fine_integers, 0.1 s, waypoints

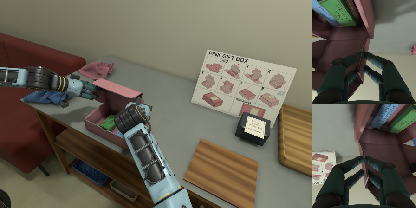R 569 -114 161, 76 33 -56, -33 94 11, 0, tips 19 -7 129, 19 6 130, -19 7 131, -19 -6 129. L 572 113 162, 76 -35 -55, 34 93 -12, 0, tips 19 5 130, 19 -8 131, -19 -8 131, -19 5 129. Base. Camera 126 -387 614, 70 33 -63, 46 -89 5
56863,-11363,16083,-2974,21567,3135,0,1871,-665,12898,1857,625,13017,-1857,728,13086,-1857,-564,12944,57178,11283,16152,3156,21544,-3286,0,1860,460,12968,1857,-829,13063,-1857,-802,13067,-1857,490,12914,0,0,0

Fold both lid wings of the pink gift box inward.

56669,-10478,15904,-1273,21319,3398,0,1874,914,12096,1857,-1658,11659,-1857,-2082,11273,-1857,1712,11562,56969,10474,15980,1550,21290,-3487,0,1858,-1205,12024,1857,1811,11406,-1857,1867,11409,-1857,-1727,11553,34,2,-1
